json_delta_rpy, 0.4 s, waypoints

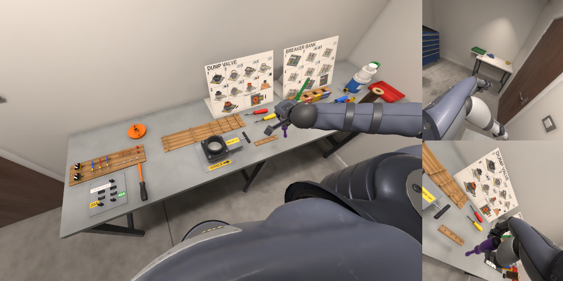R 397 -470 1101, -1 -46 -89, 99 -10 5, 22, tips 14 28 124, 24 65 125, 5 65 125, -10 43 56, -22 42 51. L 398 404 1463, 74 40 -54, 48 -88 0, 96, tips 15 12 123, 21 -106 124, 4 -106 125, -13 -107 122, -28 -104 102. Base. Head -22 57. Camera 114 -27 1616, 50 -21 -84, -38 -92 0

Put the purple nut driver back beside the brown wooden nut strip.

{"right": {"position": {"x": -1.8, "y": -12.6, "z": -78.7}, "rotation": {"roll": -2.4, "pitch": 2.9, "yaw": 4.9}, "grip": 0.08, "thumb": {"thumb_x": 1.7, "thumb_y": 22.0, "thumb_z": -7.0}, "index": {"index_x": -1.9, "index_y": -12.7, "index_z": -3.9}, "middle": {"middle_x": 0.8, "middle_y": -9.7, "middle_z": -4.3}, "ring": {"ring_x": -0.2, "ring_y": -0.6, "ring_z": -0.3}, "little": {"little_x": 0.5, "little_y": -0.5, "little_z": 0.8}}, "left": {"position": {"x": 0.5, "y": 0.2, "z": -0.4}}, "base": {"forward": 0.0, "left": 0.1, "turn_left": 0.0}, "head": {"pan": 0.1, "tilt": -0.1}}
